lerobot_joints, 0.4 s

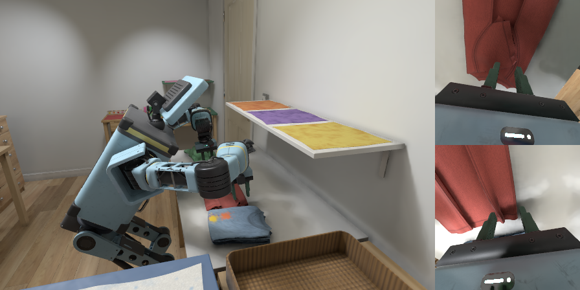R joints 144 52 -106 121 -87 81 -20, 481 -229 43, 13 0 -99, 99 -6 13, 49. L joints 141 29 -91 126 98 -87 3, 401 77 79, 12 -1 -99, -99 6 -12, 33. Torso joints 274. Base. Camera 169 -1121 598, 22 92 -33, 97 -23 -1
{"right_j1.pos": 144.4, "right_j2.pos": 52.1, "right_j3.pos": -105.6, "right_j4.pos": 120.6, "right_j5.pos": -87.2, "right_j6.pos": 80.9, "right_j7.pos": -19.5, "right_grip.pos": 45, "left_j1.pos": 141.1, "left_j2.pos": 29.2, "left_j3.pos": -91.3, "left_j4.pos": 125.9, "left_j5.pos": 97.9, "left_j6.pos": -87.3, "left_j7.pos": 3.3, "left_grip.pos": 30, "t1.pos": 274.2, "forward.pos": 0.0, "left.pos": 0.0, "turn_left.pos": 0.0}

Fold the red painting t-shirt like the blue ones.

{"right_j1.pos": 142.7, "right_j2.pos": 50.4, "right_j3.pos": -105.0, "right_j4.pos": 118.2, "right_j5.pos": -81.2, "right_j6.pos": 83.3, "right_j7.pos": -21.0, "right_grip.pos": 33, "left_j1.pos": 142.7, "left_j2.pos": 26.7, "left_j3.pos": -88.9, "left_j4.pos": 122.3, "left_j5.pos": 102.6, "left_j6.pos": -89.4, "left_j7.pos": 2.5, "left_grip.pos": 30, "t1.pos": 274.2, "forward.pos": -0.1, "left.pos": 0.0, "turn_left.pos": 0.0}
